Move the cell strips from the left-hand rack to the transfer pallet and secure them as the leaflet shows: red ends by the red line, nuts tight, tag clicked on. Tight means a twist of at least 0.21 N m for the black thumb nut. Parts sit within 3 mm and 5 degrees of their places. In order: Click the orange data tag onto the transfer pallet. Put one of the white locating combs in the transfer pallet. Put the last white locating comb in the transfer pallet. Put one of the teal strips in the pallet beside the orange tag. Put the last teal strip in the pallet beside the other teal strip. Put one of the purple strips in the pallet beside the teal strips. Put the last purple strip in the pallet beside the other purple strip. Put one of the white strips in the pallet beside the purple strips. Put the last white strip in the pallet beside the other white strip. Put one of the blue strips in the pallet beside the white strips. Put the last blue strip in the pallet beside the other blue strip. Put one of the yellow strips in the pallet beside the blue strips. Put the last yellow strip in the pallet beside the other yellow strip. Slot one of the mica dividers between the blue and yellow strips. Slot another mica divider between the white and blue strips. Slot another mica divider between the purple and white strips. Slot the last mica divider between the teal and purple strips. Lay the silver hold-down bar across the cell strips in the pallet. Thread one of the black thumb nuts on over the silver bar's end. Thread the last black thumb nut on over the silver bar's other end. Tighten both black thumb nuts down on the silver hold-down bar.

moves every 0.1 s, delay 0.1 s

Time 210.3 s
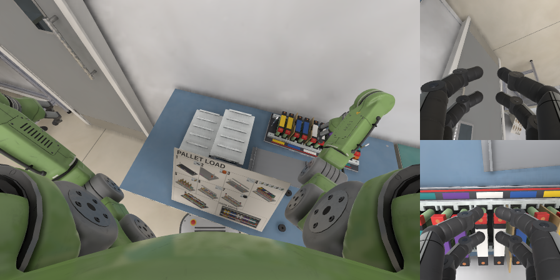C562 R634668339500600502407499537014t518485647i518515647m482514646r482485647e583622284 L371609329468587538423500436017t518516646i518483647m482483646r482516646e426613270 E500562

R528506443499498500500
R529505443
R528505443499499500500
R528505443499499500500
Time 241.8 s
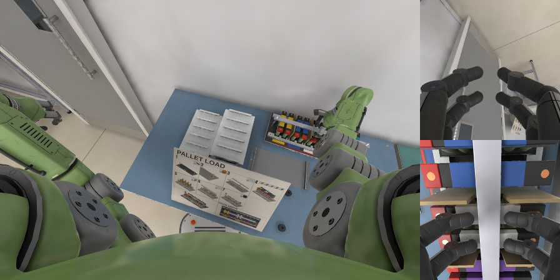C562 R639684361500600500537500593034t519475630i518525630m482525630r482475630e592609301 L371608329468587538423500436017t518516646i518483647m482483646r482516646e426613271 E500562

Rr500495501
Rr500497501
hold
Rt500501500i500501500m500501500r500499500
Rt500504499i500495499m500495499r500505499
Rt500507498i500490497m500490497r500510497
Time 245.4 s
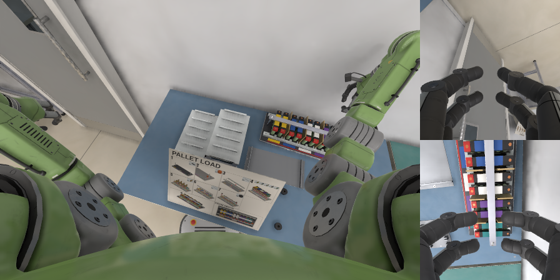C562 R641633360501600500537500593025t519479631i518520630m482521630r482479630e598598304 L372609329469587538423501436017t518516646i518483647m482483646r482516646e430613271 E500562

B501449465
B500445462
B500443460
B500443460
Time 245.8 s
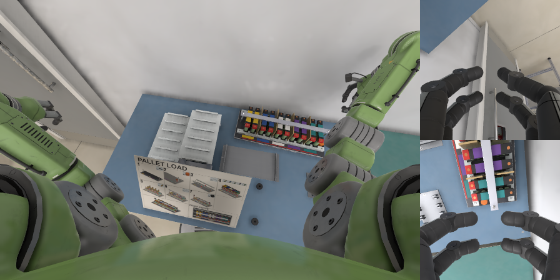C562 R640634360500600499537500593025t519479631i518520630m482521630r482479630e594598303 L371608328468587538423500436017t518516646i518483647m482483646r482516646e426613270 E500562

B500446462
B500451465
B501457469
B501465475
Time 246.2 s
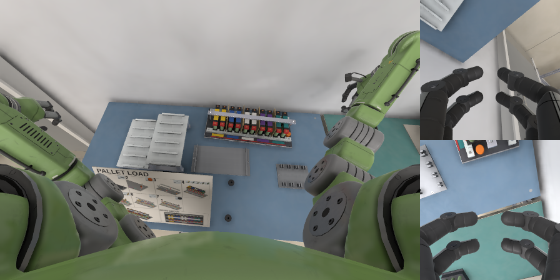C562 R639634360500600500537500593025t519479631i518520630m482521630r482479630e597598302 L370608328468587538423500436017t518516646i518483647m482483646r482516646e428613271 E500562

B501474482
B501484489
hold
hold
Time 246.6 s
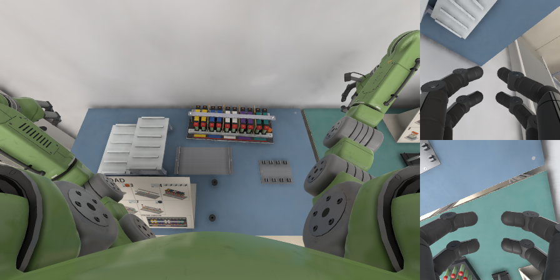C562 R638634361500600500537500593025t519479631i518520630m482521630r482479630e591598304 L369608329468587538423500436017t518516646i518483647m482483646r482516646e423613270 E500562

hold
hold
hold
hold
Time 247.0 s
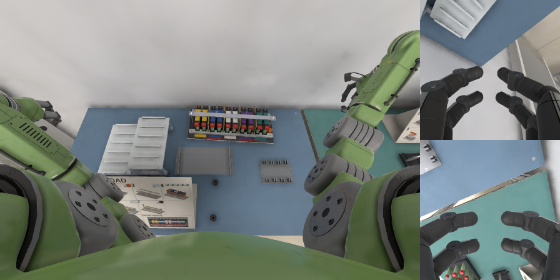C562 R639633360500600500537500593025t519479631i518520630m482521630r482479630e595598304 L371609329468587538423500436017t518516646i518483647m482483646r482516646e427613270 E500562

hold
hold
hold
hold
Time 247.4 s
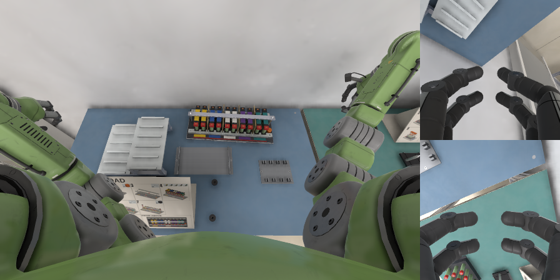C562 R639634360500600500537500593025t519479631i518520630m482521630r482479630e593598304 L371608329468587538423500436017t518516646i518483647m482483646r482516646e425613270 E500562

R486502497500489500500
R475508496500478500500e483507493
R467512496500471500500e476507489
R463513496500466500500e474505487
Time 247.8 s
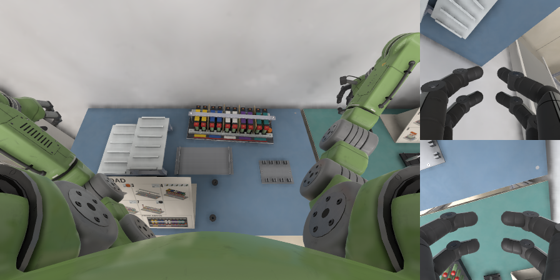C562 R634636360500600500522500598025t519479631i518520630m482521630r482479630e591600302 L371609329468587538423500436017t518516646i518483647m482483646r482516646e426613270 E500562

R462514495500465500500e474504486
R464513495500467500500e477503487
R471511496499474500500
R479508497499481501500
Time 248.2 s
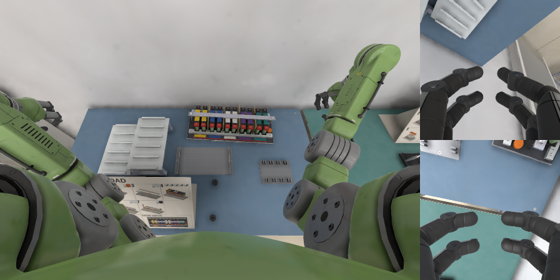C562 R620642359501600501477500597025t519479631i518520630m482521630r482479630e579603296 L371609329468587538423500436017t518516646i518483647m482483646r482516646e426614270 E500562

R481507497500481501500
R478509496500478500500
R471512494500472500500
R465513493500467501500
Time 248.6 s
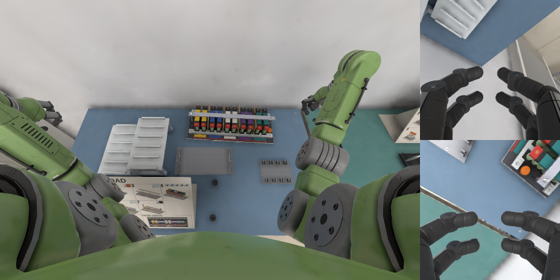C562 R609646358501600500442500582025t519479631i518520630m482521630r482479630e573606292 L371609329468587538423500436017t518516646i518483647m482483646r482516646e426614270 E500562

R463513492499466500500
R465513492499468500500
R473511494500474501500
R480509495500480501500
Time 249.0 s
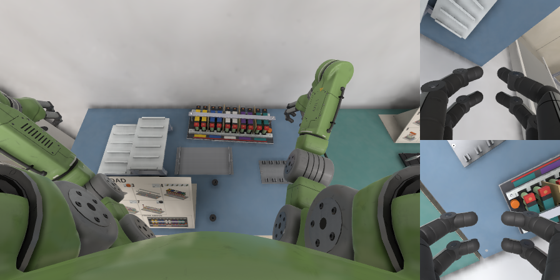C562 R594652355501600500410501544025t519479631i518520630m482521630r482479630e565610286 L371609329468587538423500436017t518516646i518483647m482483646r482516646e427614271 E500562

R482508494500481500500
R480509493500478500500
R474511491500473501500
R467513488500468501500
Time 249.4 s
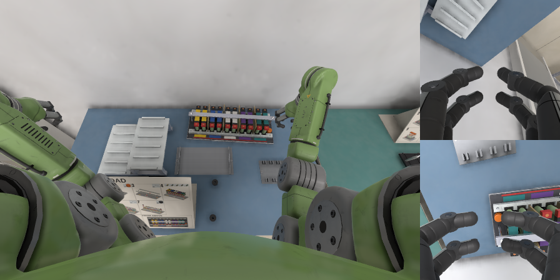C562 R584656353501600501401501513025t519479631i518520630m482521630r482479630e560612281 L371609329468587538423500436017t518516646i518483647m482483646r482516646e426614271 E500562

R466514487500466500500
R469514487500467500500e488502483
R475511489500473500500
R481509491499479500500
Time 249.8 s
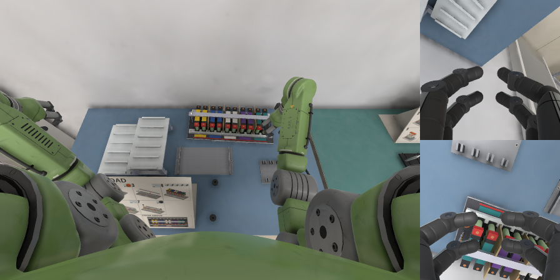C562 R571662348500600501407500464025t519479631i518520630m482521630r482479630e555614274 L371609329468587538423500436017t518516646i518483647m482483646r482516646e427614271 E500562

R483508491500481501500
R482509490500479501500
R476511486500473500500
R471513483500468500500
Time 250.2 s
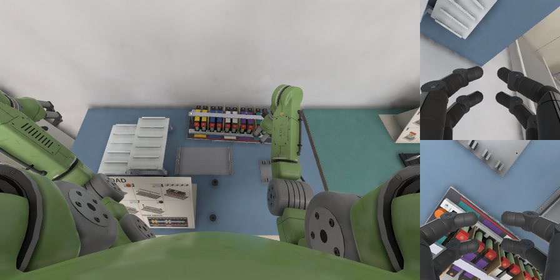C562 R562666345500600500423500436025t519479631i518520630m482521630r482479630e552616269 L371609329468587538423500436017t518516646i518483647m482483646r482516646e426614271 E500562

R469514481500466501500
R471513481500467501500
R477511484500473500500
R483509488500480500500
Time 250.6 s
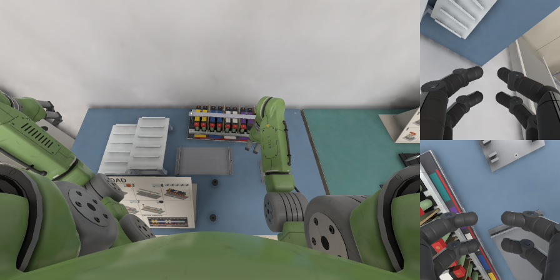C562 R549672337500600500464500407025t519479631i518520630m482521630r482479630e549617261 L371609329468587538423500436017t518516646i518483647m482483646r482516646e427614271 E500562

R485508488500481501500
R484509487500479501500
R479511482500474500500
R473513478500468500500
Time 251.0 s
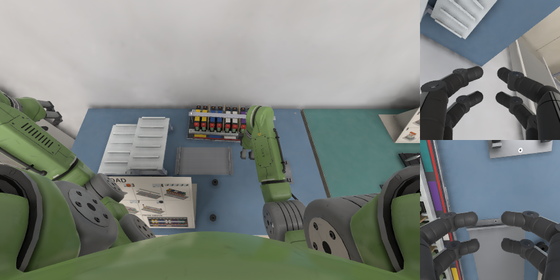C562 R541676332500600500495500400025t519479631i518520630m482521630r482479630e549618255 L371609329468587538423500436017t518516646i518483647m482483646r482516646e427614271 E500562

R472514476500465501500
R473514476500467501500
R479512480500473500500
R484509485500479500500
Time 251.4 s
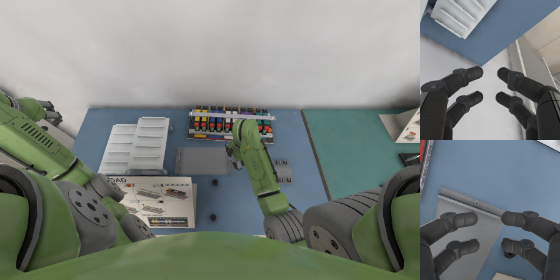C562 R529683323500600500544500410025t519479631i518520630m482521630r482479630e549619249 L371609329468587538423500436017t518516646i518483647m482483646r482516646e427614271 E500562

R486508486500481501500
R484508484500480501500
R480511480500474501500
R476513475499468501500
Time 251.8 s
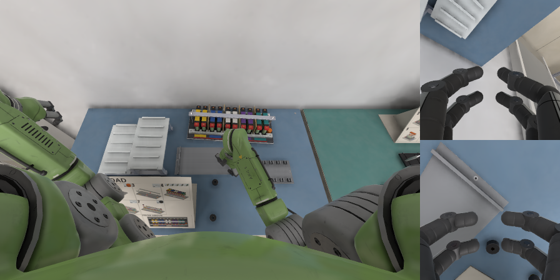C562 R521687316500600500570500428025t519479631i518520630m482521630r482479630e550620245 L371609329468587538423500436017t518516646i518483647m482483646r482516646e427614271 E500562

R474514473500465500500
R475514474500466500500
R479511478500473501500
R485508484500481501500
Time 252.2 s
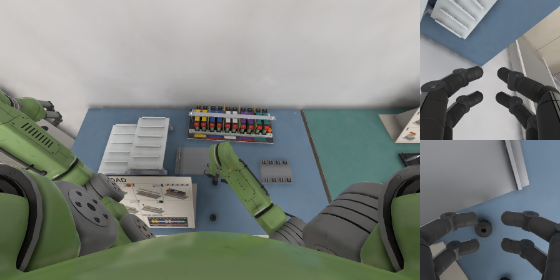C562 R510693306501600500596499471025t519479631i518520630m482521630r482479630e553621243 L371609329468587538423500436017t518516646i518483647m482483646r482516646e427614271 E500562

R493504491500490501500
hold
hold
hold
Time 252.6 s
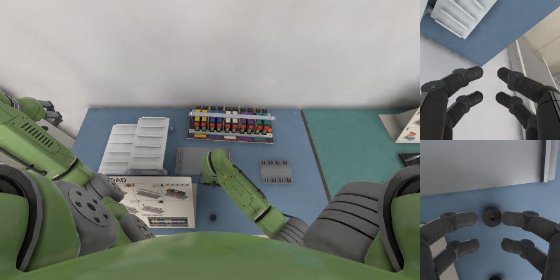C562 R506695302501600500599499489025t519479631i518520630m482521630r482479630e554621243 L371609329468587538423500436017t518516646i518483647m482483646r482516646e427614271 E500562

hold
hold
R502500499
hold
hold
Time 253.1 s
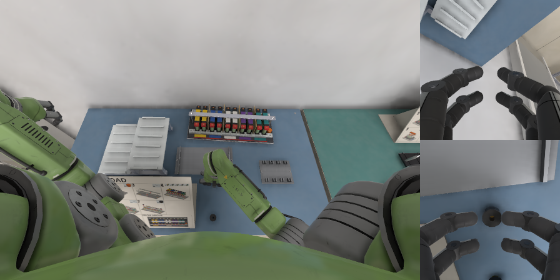C562 R506695302500600500599500489025t519479631i518520630m482521630r482479630e554621242 L371609329468587538423500436017t518516646i518483647m482483646r482516646e427614271 E500562

hold
R501508500500499500500
R502517500t500503499i500497500m500497500r500503500
R502519500t500505499i500495500m500495500r500505500
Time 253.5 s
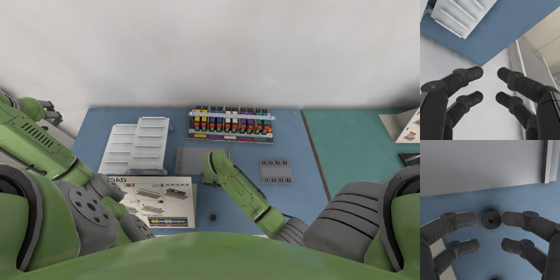C562 R506698302500600500599500490025t519479631i518520630m482521630r482479630e554621243 L371609329468587538423500436017t518516646i518483647m482483646r482516646e427614271 E500562

R502516500t500505500i500495500
R501510499i500495500m500495500r500505500
R501503499t500502500i500495500m500495500r500505500
Rt500503500i500495500m500495500r500505500
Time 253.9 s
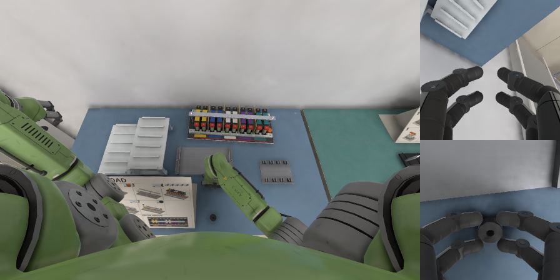C562 R507704302500600500599500490014t519485631i518514631m482515630r482485630e553624243 L371609329468587538423500436017t518516646i518483647m482483646r482516646e427614271 E500562

Rt500503500m500496500r500504500
Rt500504500m500497500r500503500
Rt500502498i500495497m500495497r500505497
Rt500508494i500485491m500486491r500514491
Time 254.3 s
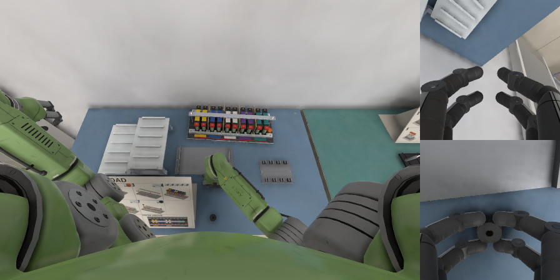C562 R507703302500600500599500490007t519488631i518511631m482511631r482489631e553624243 L371609329468587538423500436017t518516646i518483647m482483646r482516646e427614271 E500562

Rt500511492i500480487m500481487r500520487
Rt500510493i500483489m500484490r500517489
Rt500509495i500484491m500486492r500516491
Rt499506497i500486493m500489495r500514493
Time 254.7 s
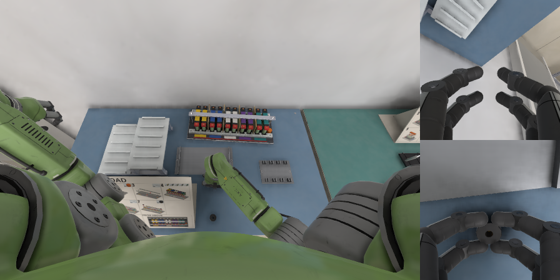C562 R507704302500600500599500490002t519491629i518509630m482507629r482490630e553624243 L371609329468587538423500436017t518516646i518483647m482483646r482516646e427614271 E500562

Rt499504498i500488494m500492496r500512494
R501497500t499502499i500492496m500495498r500509496
R504486503t500501500i500494497m500497499r500507497
R510474508500499500500t499500500i500495497m500499499r500506498
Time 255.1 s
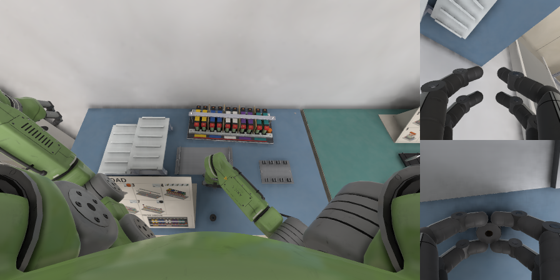C562 R507702302500600500599500490002t519491630i518509631m482507630r482490630e553624243 L371609329468587538423500436017t518516646i518483647m482483646r482516646e427614271 E500562

R522471520500498500500t500499500i500496498r500505498
R532472533500498500500i500497498m500501500r500504498e492487507
R539474539500497500500t500499500r500503498
R541475542500497499500r500503499
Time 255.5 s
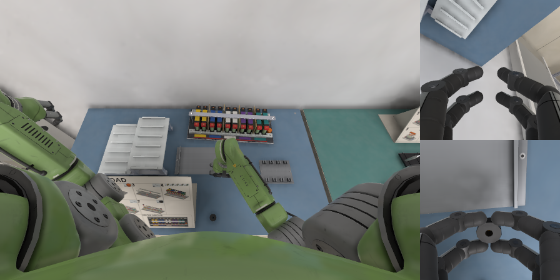C562 R517690313499600500600501493004t519489630i518510631m482508630r482490631e552619244 L371609329468587539423500436017t518516646i518483647m482483646r482516646e427614271 E500562

R542477542500497499500i500497499r500502499e491496526
R542478542500497499500m500499500r500503499e494498530
R543480543500496499500t499501500
R543481544500496499500i500497498
